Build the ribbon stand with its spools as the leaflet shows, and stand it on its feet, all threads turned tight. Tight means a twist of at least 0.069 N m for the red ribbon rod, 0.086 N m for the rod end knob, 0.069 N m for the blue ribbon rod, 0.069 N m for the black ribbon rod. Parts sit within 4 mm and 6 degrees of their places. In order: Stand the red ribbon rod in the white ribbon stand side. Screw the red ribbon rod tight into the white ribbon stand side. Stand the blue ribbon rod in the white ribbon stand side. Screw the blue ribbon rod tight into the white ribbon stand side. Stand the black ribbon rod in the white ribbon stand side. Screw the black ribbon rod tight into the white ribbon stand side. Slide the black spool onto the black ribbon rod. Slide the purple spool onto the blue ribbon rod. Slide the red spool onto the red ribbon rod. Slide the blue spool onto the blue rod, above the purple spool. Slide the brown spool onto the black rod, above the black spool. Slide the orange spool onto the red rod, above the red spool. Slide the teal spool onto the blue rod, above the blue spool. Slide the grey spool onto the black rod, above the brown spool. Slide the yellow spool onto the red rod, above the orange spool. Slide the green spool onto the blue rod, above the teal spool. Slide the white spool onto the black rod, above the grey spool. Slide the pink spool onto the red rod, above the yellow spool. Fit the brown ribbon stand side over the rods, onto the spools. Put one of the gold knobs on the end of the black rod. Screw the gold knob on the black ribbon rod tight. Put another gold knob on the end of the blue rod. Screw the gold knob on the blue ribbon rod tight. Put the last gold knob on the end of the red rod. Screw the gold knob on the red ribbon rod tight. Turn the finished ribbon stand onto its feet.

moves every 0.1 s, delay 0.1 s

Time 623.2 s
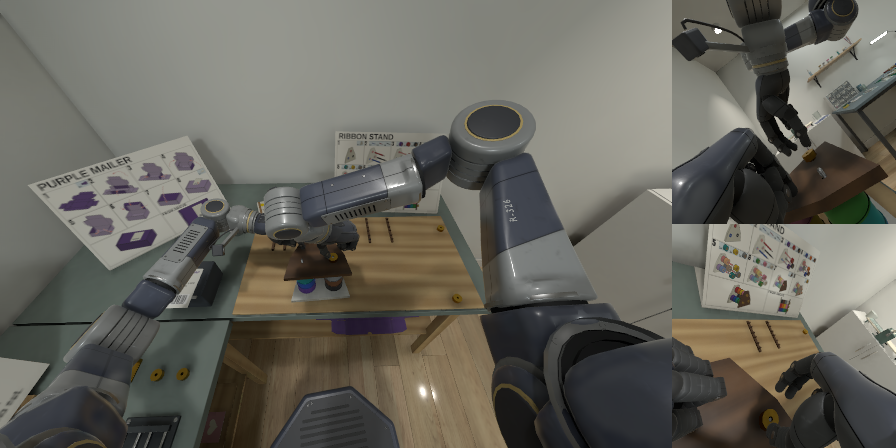C548 R505614332501600500576499565036t514521624i524572626m506573626r490541562l479539557e557539318 L483618340569572492428569508000t521456580i520465619m506456575r490460566l477462559e408604277

R552511526500485500500r500500502e555496486 L515503530502500512500i499493503
R551513527500485500500r500500502e553498482 L510514519501500508500i499494503
R550514527500485500500r500500502l500500501e556511479 L503516507i500498501
R548513526501485500500l500500501e558526476 L499510500
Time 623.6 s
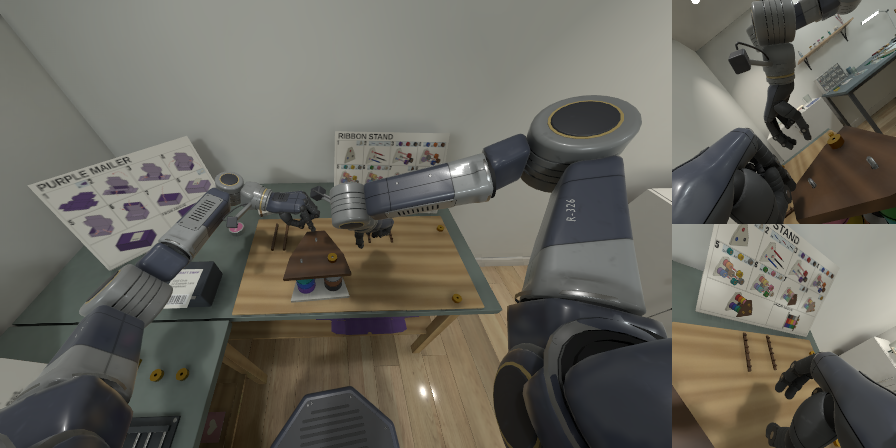C548 R526619344501600500559500580036t515521624i524572626m506572626r490541565l478539558e580536311 L487618351557582492419558509000t521457580i518457623m506456575r490460566l477462559e414593289

R549513526501485500500e554525471 L499503498i499498501
R550513527501485500500e544515469 Li499498501
R550514527500485500500e539520468
R549514527500485500500 Li500498501
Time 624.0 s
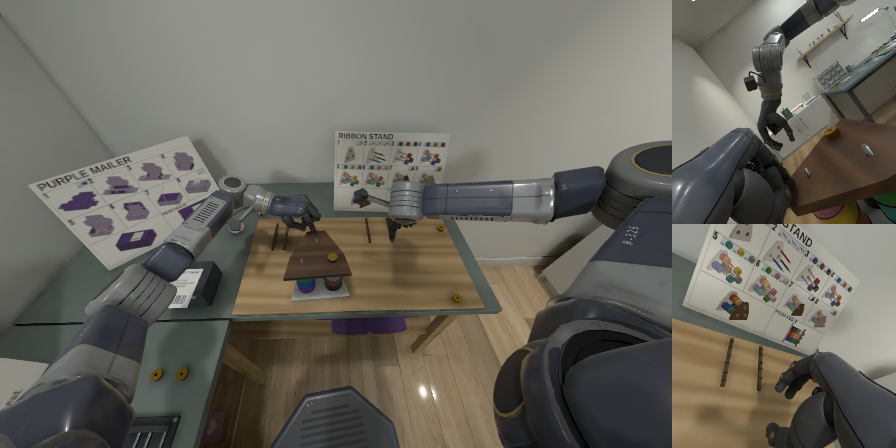C548 R548625356501600500539500592036t515521624i524572626m506572626r490541566l478539559e603544298 L487620352557582492419558509000t521456580i518454624m506456575r490460566l477462559e415594289

R549514528501485501500
R550513528501485501500e516509480
R549513527500486500500e510507487
R547512527501486500500e506511493
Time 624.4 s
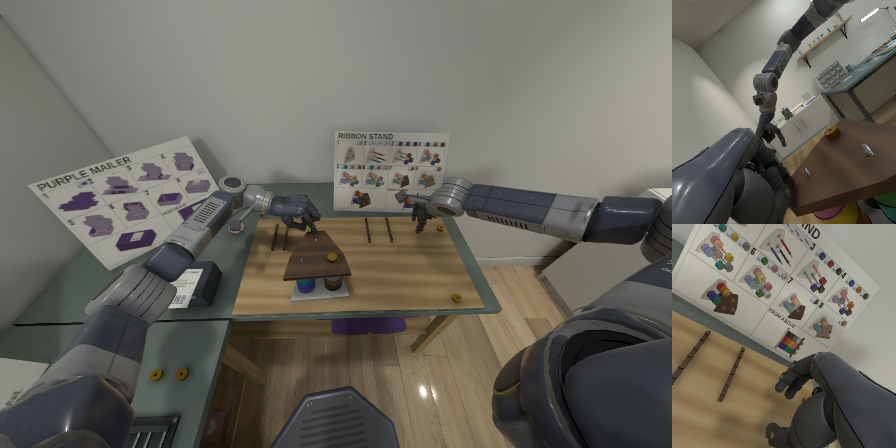C548 R570631368500600500517500599036t515521624i524572626m506572626r490541566l478539559e614551286 L487620352557582492419558509000t521456580i518453624m506456575r490460566l477462559e415594289

R545512526501486500500
R544511525501487500500
R543511524500487500500
R532514517500490500500
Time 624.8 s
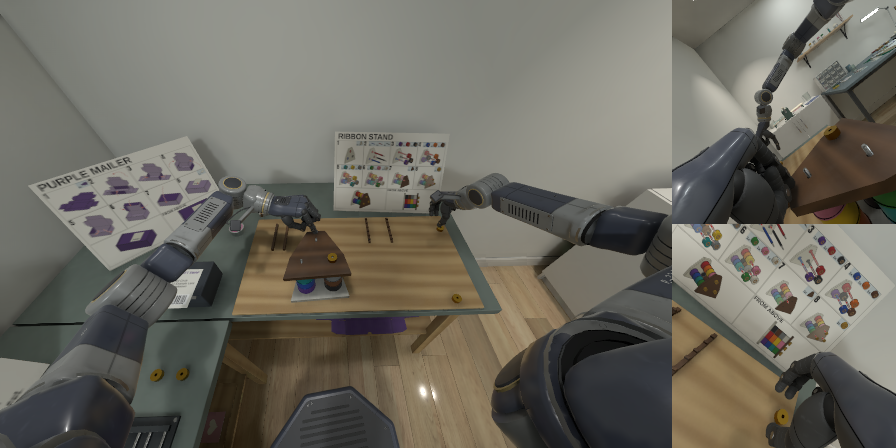C548 R591637380500600500496500600036t515521624i524572626m506572626r490541566l478539559e616559284 L487621352557582492419558509000t521456580i518453624m506456575r490460566l477462559e415594289

R516517508501494500500
R504512502
hold
R499499499
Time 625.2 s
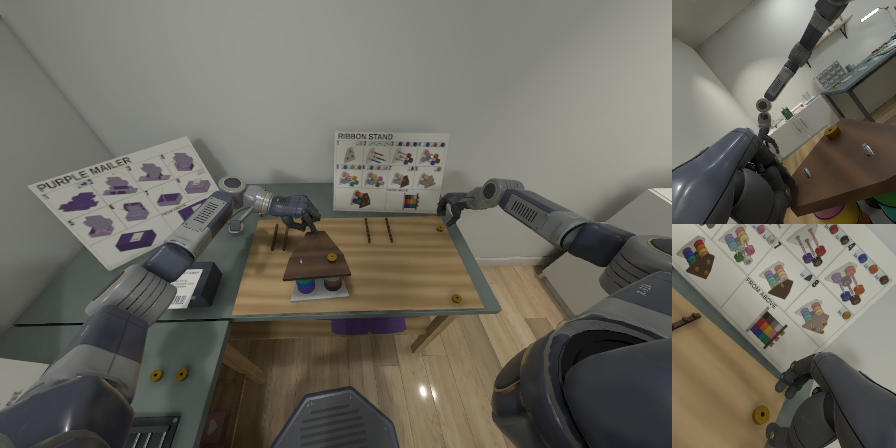C548 R600643385499600500486500599036t515521624i524572626m506572626r490541566l478539559e615570285 L487621352557582492419557509000t521456580i518453624m506456575r490460566l477462559e414594289

L499500498
hold
R499507499
R498519499e495510506
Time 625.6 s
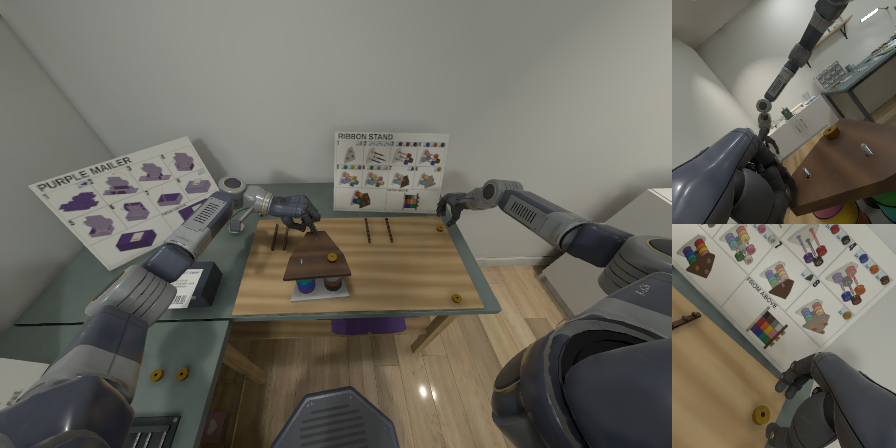C548 R600644385500600500486500599036t515521624i524572626m506572626r490541566l478539559e615570285 L487621352557582492419558509000t521456580i518453624m506456575r490460566l477462559e414594289

R498525499
R499523499
R499514499
R499505498
